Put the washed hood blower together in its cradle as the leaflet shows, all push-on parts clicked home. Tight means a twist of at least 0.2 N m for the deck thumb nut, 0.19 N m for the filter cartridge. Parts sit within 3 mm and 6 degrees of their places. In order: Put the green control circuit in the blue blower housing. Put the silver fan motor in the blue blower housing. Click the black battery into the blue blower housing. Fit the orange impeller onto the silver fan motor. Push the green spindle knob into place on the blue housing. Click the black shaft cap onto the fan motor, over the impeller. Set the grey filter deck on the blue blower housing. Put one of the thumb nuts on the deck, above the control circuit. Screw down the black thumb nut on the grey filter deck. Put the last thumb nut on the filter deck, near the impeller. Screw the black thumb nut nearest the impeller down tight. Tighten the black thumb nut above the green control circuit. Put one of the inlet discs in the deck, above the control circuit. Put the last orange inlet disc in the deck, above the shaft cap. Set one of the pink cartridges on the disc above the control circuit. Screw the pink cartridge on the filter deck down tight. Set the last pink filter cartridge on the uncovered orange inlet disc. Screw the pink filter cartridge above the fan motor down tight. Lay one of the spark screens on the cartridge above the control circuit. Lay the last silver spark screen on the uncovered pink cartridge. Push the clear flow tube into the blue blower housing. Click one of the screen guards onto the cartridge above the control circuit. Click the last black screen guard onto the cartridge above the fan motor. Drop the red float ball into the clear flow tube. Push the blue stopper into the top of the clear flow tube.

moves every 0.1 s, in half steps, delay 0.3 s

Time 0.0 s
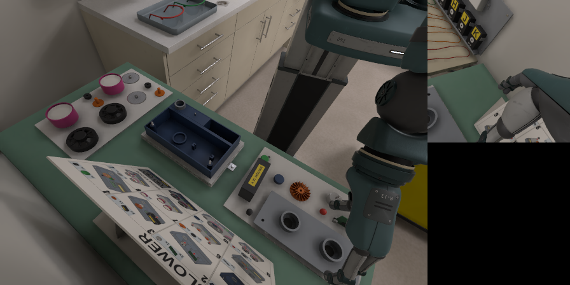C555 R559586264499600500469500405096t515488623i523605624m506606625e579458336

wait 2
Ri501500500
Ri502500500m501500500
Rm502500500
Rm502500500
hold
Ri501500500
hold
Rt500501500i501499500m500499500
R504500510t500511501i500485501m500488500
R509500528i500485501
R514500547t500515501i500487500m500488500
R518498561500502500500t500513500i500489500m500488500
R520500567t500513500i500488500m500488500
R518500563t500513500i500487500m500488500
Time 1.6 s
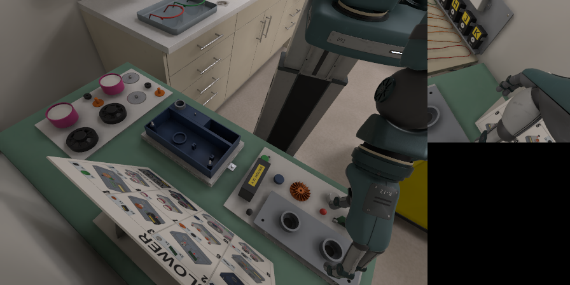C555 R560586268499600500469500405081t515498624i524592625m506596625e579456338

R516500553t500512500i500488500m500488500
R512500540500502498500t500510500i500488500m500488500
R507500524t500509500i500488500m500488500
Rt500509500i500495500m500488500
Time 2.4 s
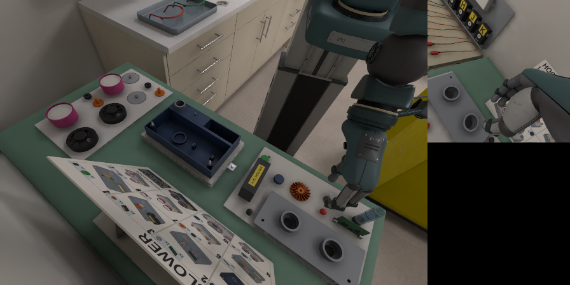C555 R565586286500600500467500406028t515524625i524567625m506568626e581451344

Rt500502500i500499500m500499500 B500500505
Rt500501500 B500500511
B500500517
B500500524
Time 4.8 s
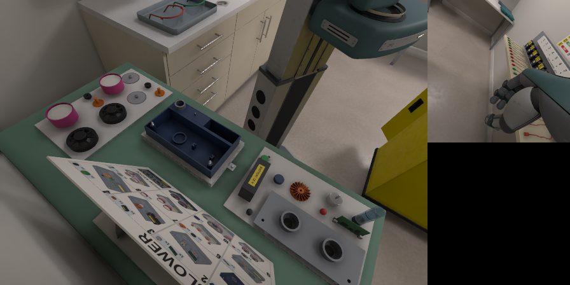C555 R671586301500600500552500415019t515529624i524563626m506564626e637451352

B500500582
B500500580
B500500577
B500500574
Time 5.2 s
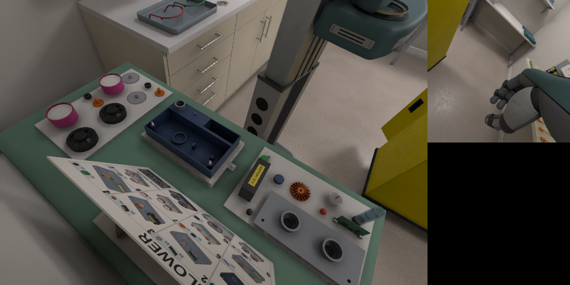C555 R695586322500600500572500431019t515529624i524563626m506564626e650451362

B500500571
B500500567
B500500563
B500500558
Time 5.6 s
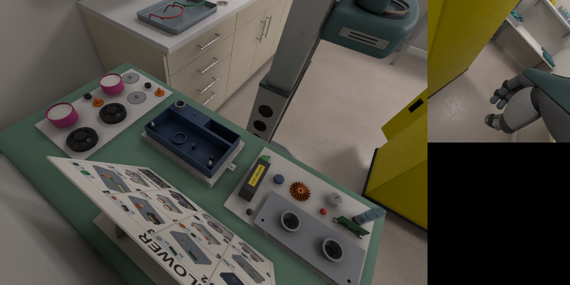C555 R711586345500600500586500449019t515529624i524563626m506564626e658451374

B500500554
B500500548
R500500498 B500500542
B500500536
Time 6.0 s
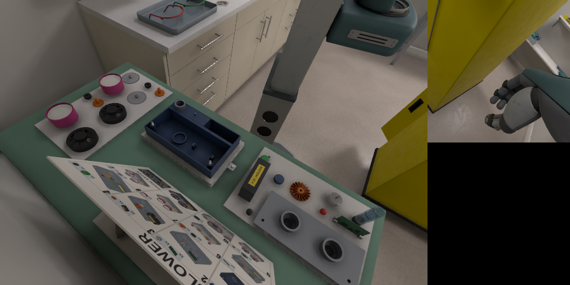C555 R721586367500600500594500466019t515529624i524563626m506564626e663451385

B500500531
R498500500 B500500525
B500500519
B500500512
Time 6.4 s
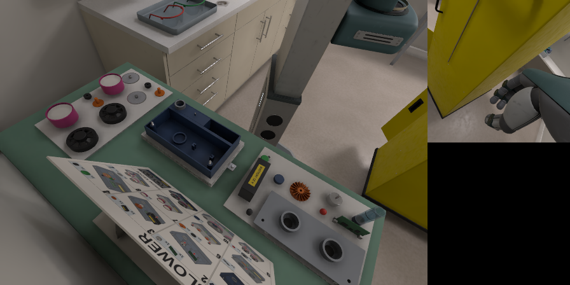C555 R725586381500600500597500477019t515529624i524563626m506564626e665451392

R500500498 B500500506
hold
hold
R481500485500504500500
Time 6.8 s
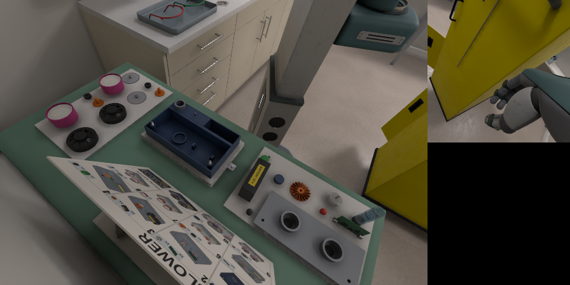C555 R725586387500600500598500482019t515530624i524563626m506564626e665451394

R459500468500510500500
R438498452500516500500
R426500439500522500500
R431500425500526500500
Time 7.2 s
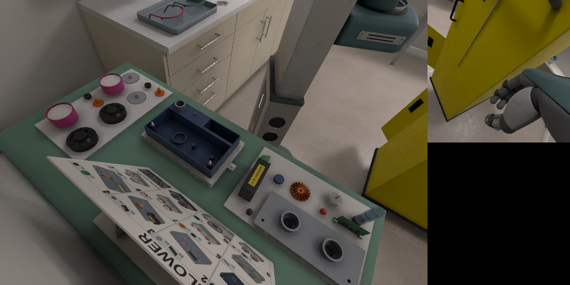C555 R723586385500600500598500480019t515530624i524563626m506564626e664450393

R441500412500530500500
R446502402500532502500
R448500396500532502500
R444500398498532500500
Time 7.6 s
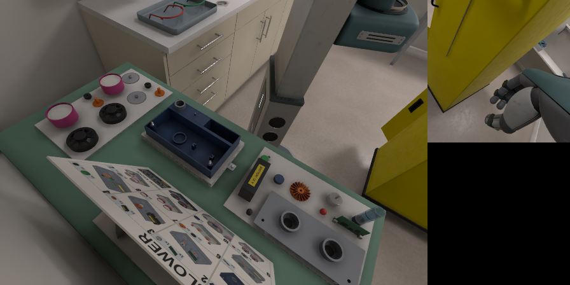C555 R709586372500600500593500464019t515530624i524563626m506564626e658448386

R438500400498532500500
R432500403498534502500
R427500405500534502500
R421500411498534500500
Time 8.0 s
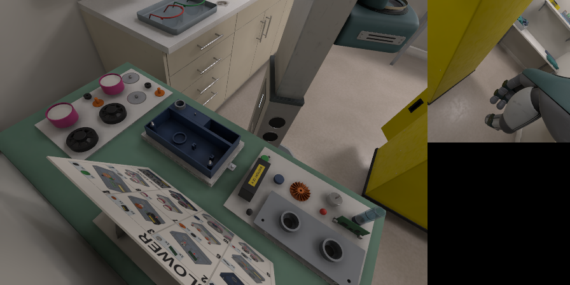C555 R697586352501600500582500442019t515530624i524563626m506564626e653448376

R415500417498532500500
R409500423498532502500
R405500428500534502500
R400500434500534502500
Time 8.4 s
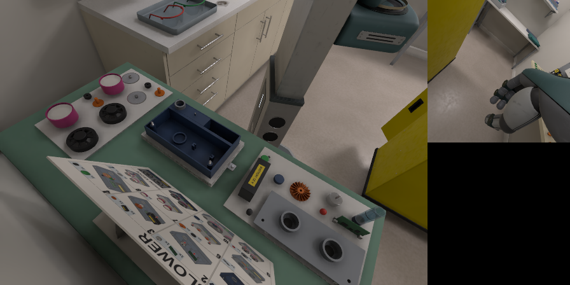C555 R683586333501600500565500424019t515530624i524563626m506564626e645448368

R398500438498534502500
R394500446498532502500
R392500454498534502500
R387500462500534502500
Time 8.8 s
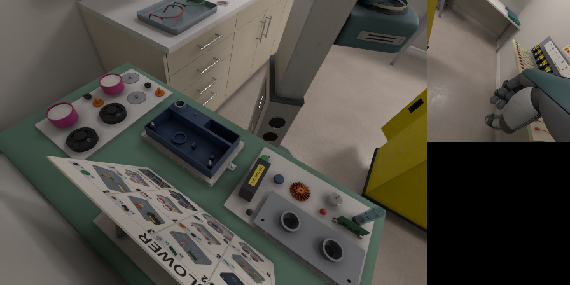C555 R666586321500600501547501412019t515530624i524563626m506564626e638448364

R385500468500534502500
R385498474500532502500
R385500478498532502500
R389500468498532502500
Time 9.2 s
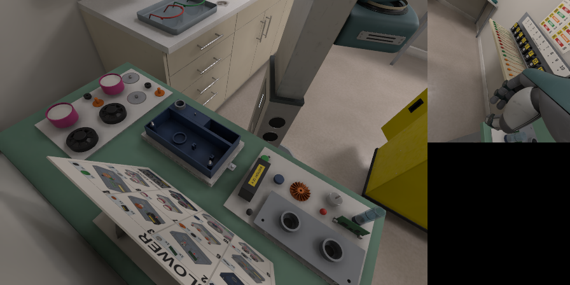C555 R644586312501600501524500403019t515530624i524563626m506564626e628448360

R394500454500528502500
R398500440500526502500
R402500434500522502500
R410500437500520502500
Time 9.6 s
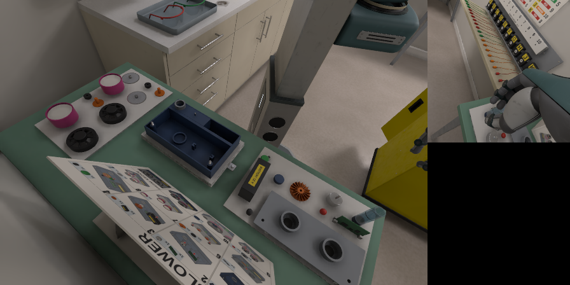C555 R622586306501600500500500400019t515530624i524563626m506564626e617448358

R418500443500518502500
R434498455500512502500
R453498468498508502500
R475500485
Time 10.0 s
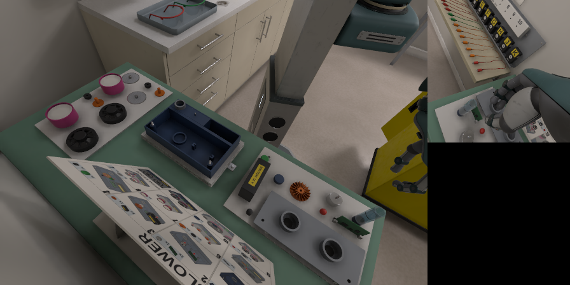C555 R600586291501600500482501402019t515530624i524563626m506564626e607452353

R490500496500502500500
hold
hold
hold
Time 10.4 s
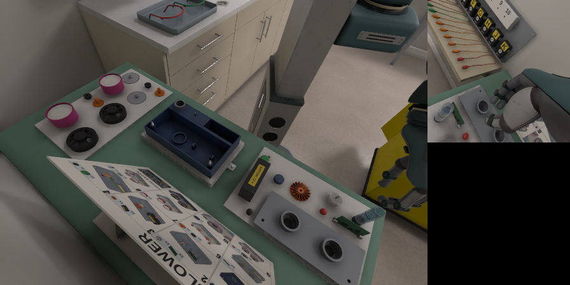C555 R592586286500600500477500403019t515530624i524563626m506564626e604454351

R498510500e500510500
R500526500e500526500
R500540500e500540498
R500548500e498546494
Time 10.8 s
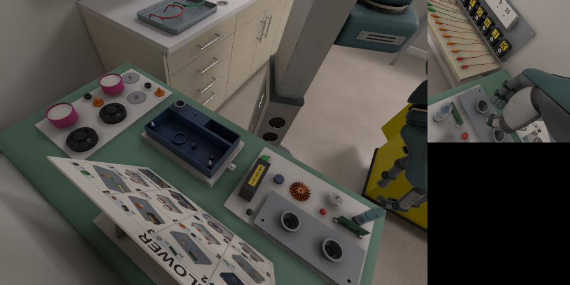C555 R592587286500600500476500403019t515530624i524563626m506564626e604455351

R500550500e498546494
R500546500e500544498
R500536500e502538506
R500520502e504524512
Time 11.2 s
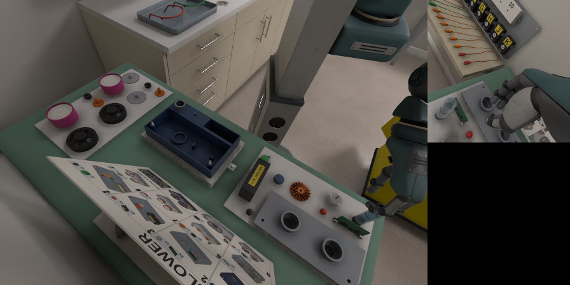C555 R592597286500600500476500403019t515530624i524563626m506564626e604464350

R500504502
hold
hold
hold
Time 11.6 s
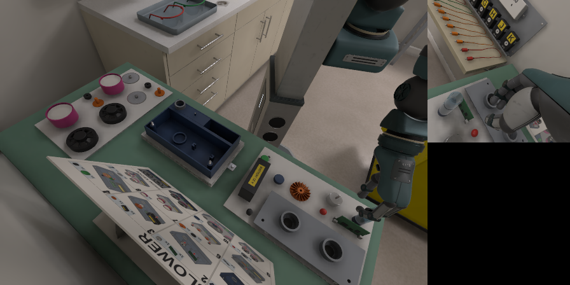C555 R592602286500600500476500403019t515530624i524563626m506564626e604470352

hold
B504500496
B514500485
B528499470
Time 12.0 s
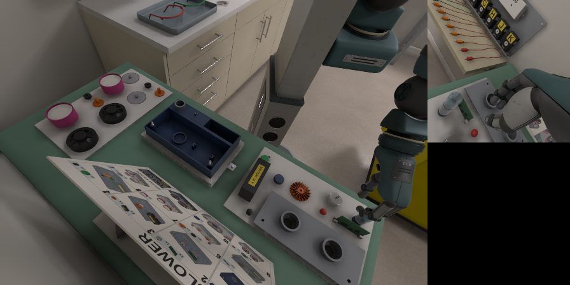C555 R592602286500600500476500403019t515530624i524563626m506564626e604469352

B541498455
R502500500 B551498445
B558497438
R498502500 B561496433
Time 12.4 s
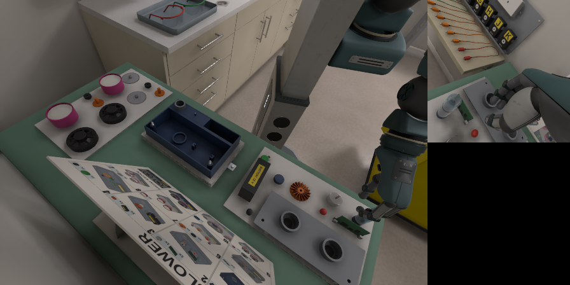C555 R593602285500600500468500405019t515530624i524563626m506564626e610469349

B561496434
B557497440
B550498448
R498500500 B539498458
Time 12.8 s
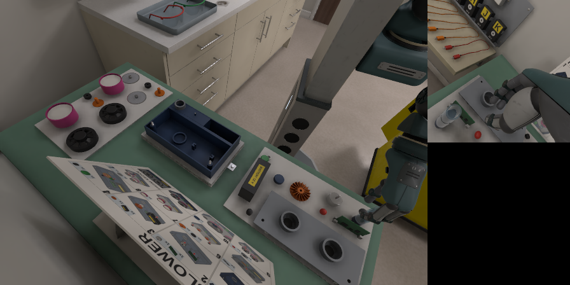C555 R594602283500600500450500413019t515530624i524563626m506564626e624470342

B526499471
B512499487
R498500502
hold
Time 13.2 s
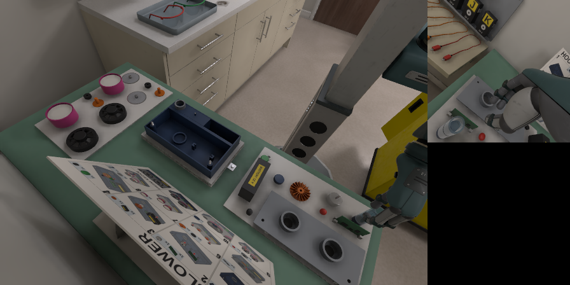C555 R595602281500600500440500420019t515530624i524563626m506564626e632470337

hold
R502500498
hold
hold
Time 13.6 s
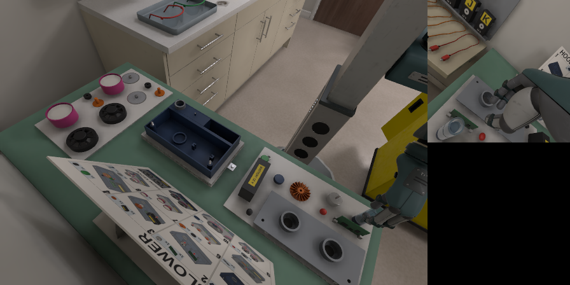C555 R595602281500600500439500421019t515530624i524563626m506564626e633470336

R502514504500498502500 B500500500
R504528508502496502500
R504538508502496502500
R502542504
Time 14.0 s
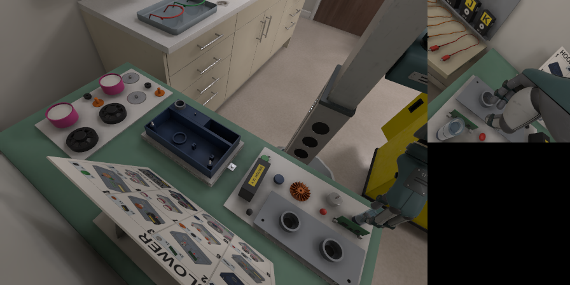C555 R596603281500600500440500420019t515530624i524563626m506564626e633470335

R500536502
R500526502
R500512502
R500504500
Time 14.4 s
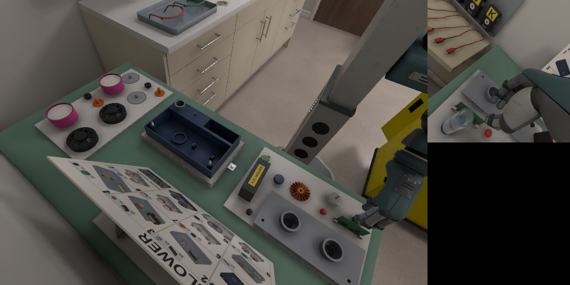C555 R596611282499600501441500419019t515530624i524563626m506564626e629475330

hold
hold
R500506500504500496500
R498514498508500494500
R498526496510500492500
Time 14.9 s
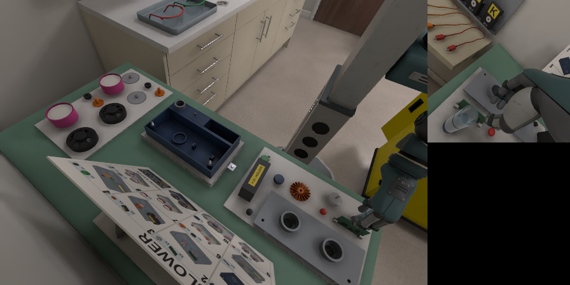C555 R596613282499600501441500419019t515530624i524563626m506564626e628477329

R498538498510500492500
R498542498
R500538500
R502528502
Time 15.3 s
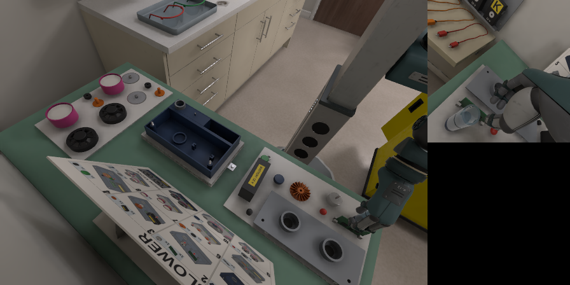C555 R596617282503600507441508419019t515530624i524563626m506564626e626480327

R500518500
R500510500
R500504500
hold
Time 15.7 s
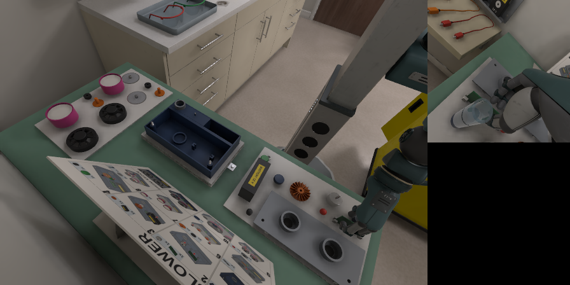C555 R596624282504600509441510420019t515530624i524563626m506564626e624486324

hold
Rt500505500i500495500m500495500
hold
Rt500505500i500494500m500494500
Rt500505500i500494500m500494500
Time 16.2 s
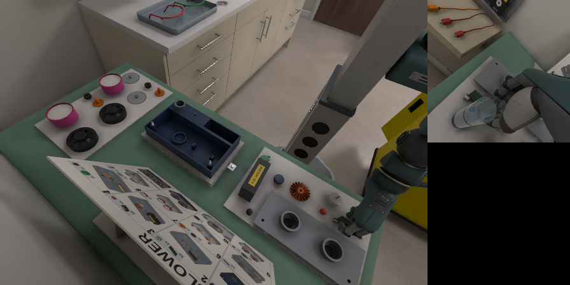C555 R596625282504600509441509420019t515530624i524563626m506564626e623486323

Rt500505500i500494500m500495500
Rt500505500i500494500m500494500
Rt500505500i500495500m500494500
Ri500498500
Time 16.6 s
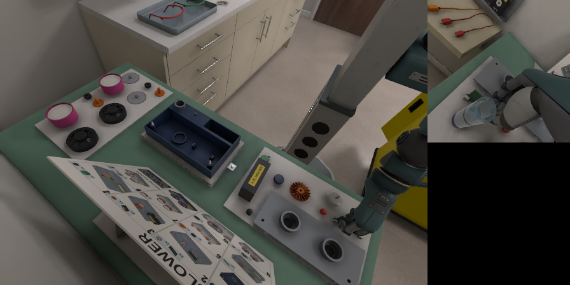C555 R596625282504600509441509420008t515535624i524557626m506558626e623486323

Rt500505498i499496498m500498498
Rt501510496i498494497m500497497
Rt501515494i498495497m500496496
Ri498496498
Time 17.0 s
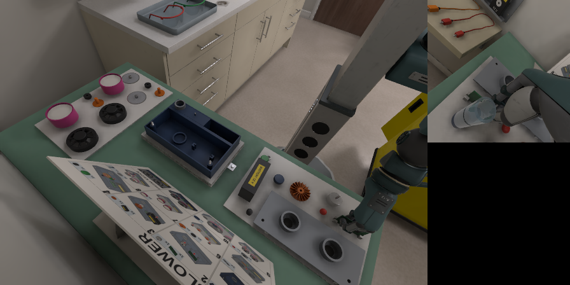C555 R596625282504600508441509420000t515538625i525553627m506553627e623486323

Ri499496498
Rt502514495i499496498
Ri499496498m499497499
hold
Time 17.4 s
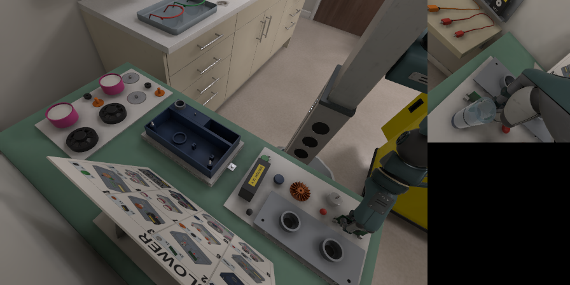C555 R596625282504600508441509420000t515539624i523551626m506552624e623486323

hold
R500482500
R500462500
R498438498
R494422496498500502500
R484422487494500506500
R475436479492500508500
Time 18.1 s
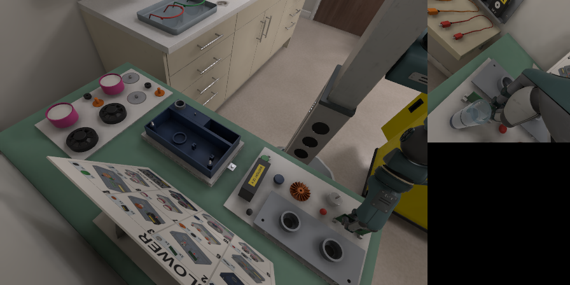C555 R596620282504600509441509420000t515539624i523550625m506552625e626480327

R475460477492500508500
R477482481492500508500
R486494489
R496500496498500502500
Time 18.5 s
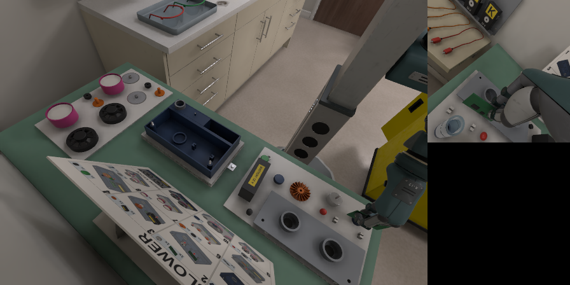C555 R592605278500600504441503419000t514539624i523550625m506552625e630473333

R500500500
hold
hold
B495500500
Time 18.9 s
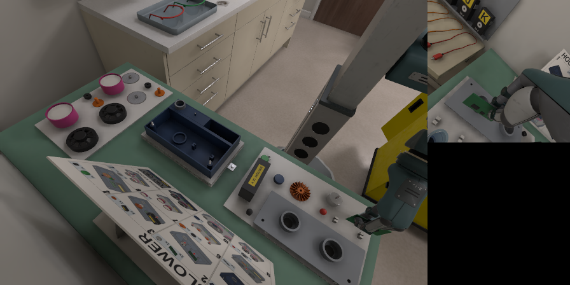C555 R589604276497600501441499419000t514539624i523550625m506552625e630473333

B485500500
B474500500
B465500499
B456500499
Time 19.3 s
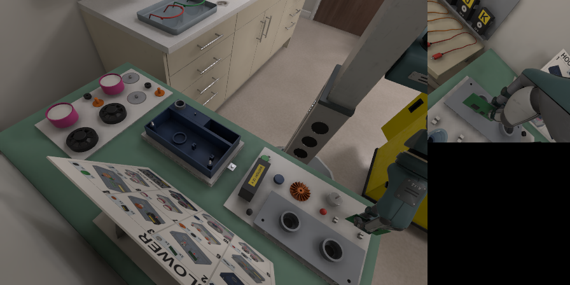C555 R588603277497600501441499419000t514539624i523550625m506552625e628473335

B448500499
B441500500
B437500500
B433500500
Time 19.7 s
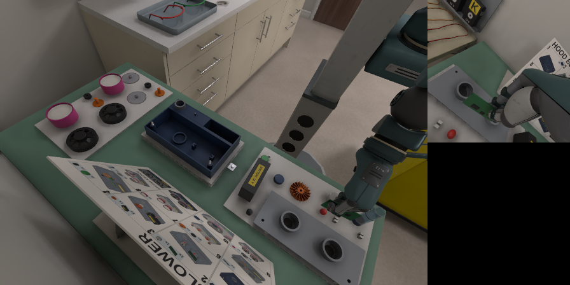C555 R575604286497600501441499419000t514539624i523550625m506552625e617473341

B432500500
B433500500
B435500500
B438500500
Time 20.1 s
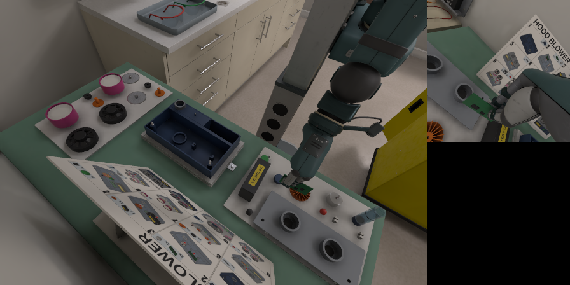C555 R548603303497600501441499419000t514539624i523550625m506552625e588473360

B443500500
B450500500
B458500500
B467500500
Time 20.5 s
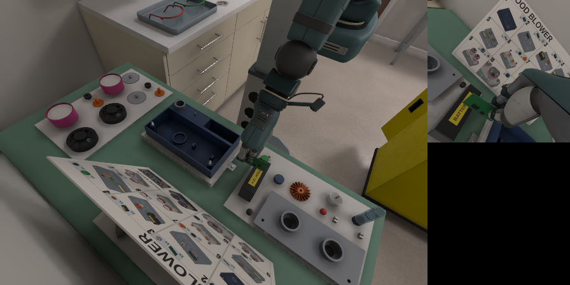C555 R528603316497600501441499419000t514539624i523550625m506552625e571473371

B478500500
B488500501
hold
hold
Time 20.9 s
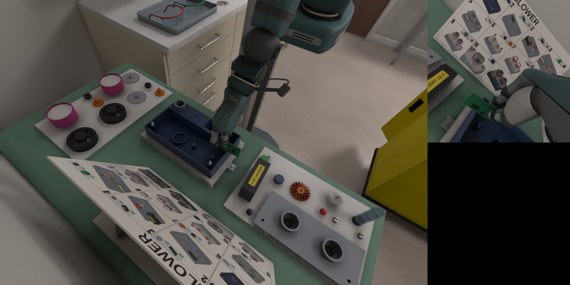C555 R512603326497600501441499419000t514539624i523550625m506552625e553473383

hold
hold
hold
R482500511500504502500
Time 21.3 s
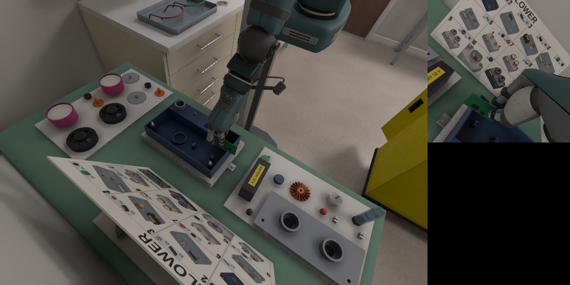C555 R512603326497600501441499419000t514539624i523550625m506552625e552473383

R463502525500508502500
R449510532498512502500
R445518534498514504500
R455532528498510504500
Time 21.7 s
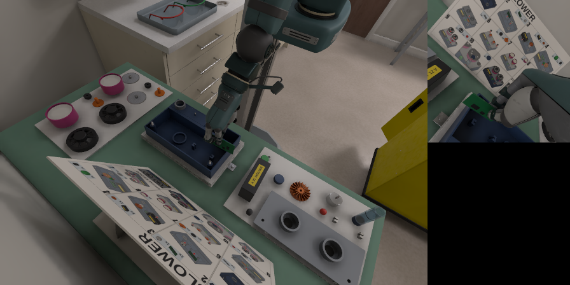C555 R510604328496600501440498420000t514539624i523550625m506552625e552473384

R471540519500506502500
R486536509
R494526506
R498514502
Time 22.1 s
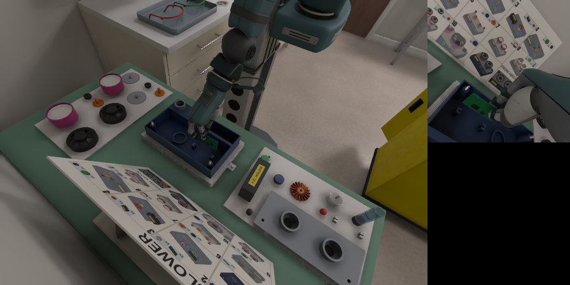C555 R500609334495600500434496425000t514539624i523550625m506552625e546476384

hold
R500500500
hold
hold
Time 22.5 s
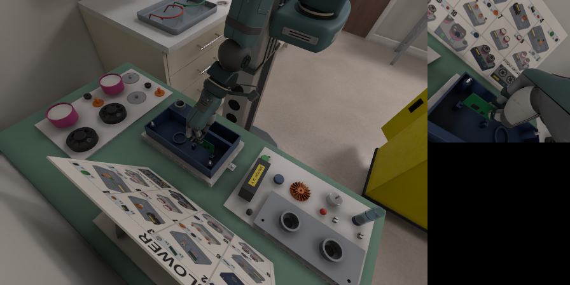C555 R498614334494600500433496426000t514539624i523550625m506552625e542481382

hold
R498508502
R496518504498502500500
R496516502t503514495i500498499m500497499
R498510500
R498504498
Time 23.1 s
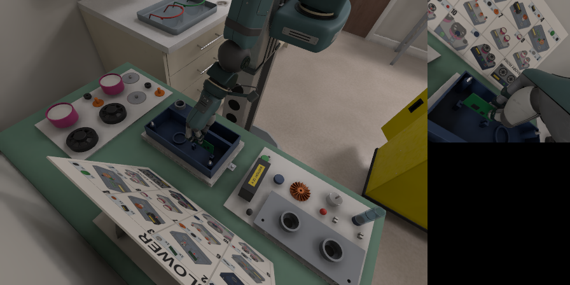C555 R498615335494600500433496426000t514539624i523550625m506552625e542481382

R500504500
hold
R502502504
R502502502
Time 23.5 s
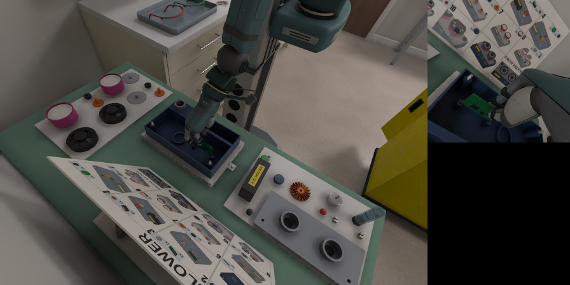C555 R498617335494600499432496427000t515539624i524550625m506553626e540484381

hold
R502502496
R502502494500498500500
hold
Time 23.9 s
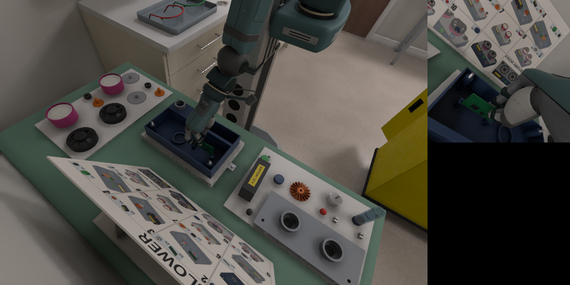C555 R498618335494600499432496427000t515539624i524550625m506553626e540484381

hold
R502500502
Rm500495498
R502502502
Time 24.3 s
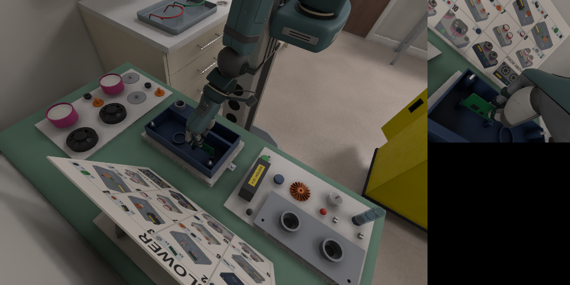C555 R498618334494600499433496426000t515539624i524550625m506553626e540484380

R500502500
hold
hold
hold
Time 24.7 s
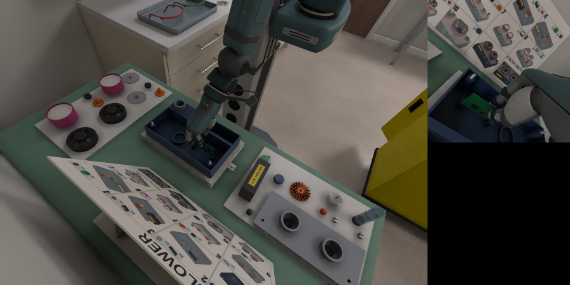C555 R498618334494600499433496426000t515539624i524550625m506553626e540484380

R494502500
R490502500500502500500
R492502500
hold
